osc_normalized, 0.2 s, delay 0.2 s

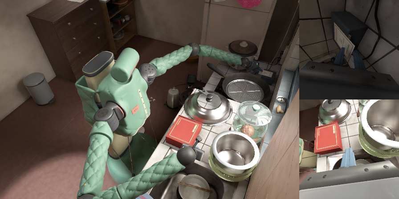R 641 -167 426, 1 71 -71, 100 1 2, 0. L 778 1085 82, 70 41 -58, -64 1 -77, 28. Base. Camera 831 -839 1537, -39 57 -72, 86 50 -7

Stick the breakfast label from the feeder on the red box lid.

[0.000, 0.000, 0.000, 0.000, 0.000, 0.000, 1.00, -0.004, 0.000, 0.026, 0.000, 0.000, 0.000, 0.60, 0.000, 0.000, 0.000]
